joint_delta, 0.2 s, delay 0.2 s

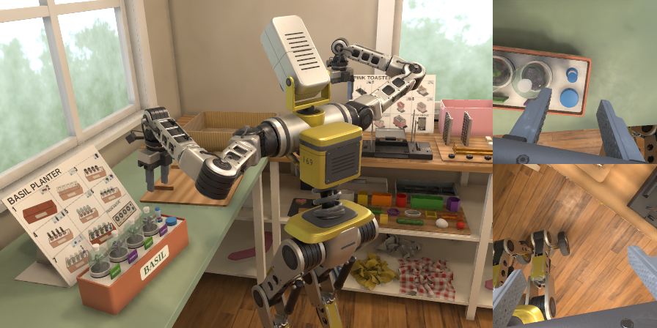R joints 3 106 31 119 -57 110 -141, 281 -350 1116, 0 0 -100, 0 -100 0, 110. L joints 86 137 -62 129 106 -100 23, 145 490 1035, 14 7 -99, 46 -89 0, 50. Torso joints 369. Base. Camera -1023 854 1583, 80 -46 -39, -52 -85 -6

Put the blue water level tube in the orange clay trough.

L494497542492529471506500 B500500500
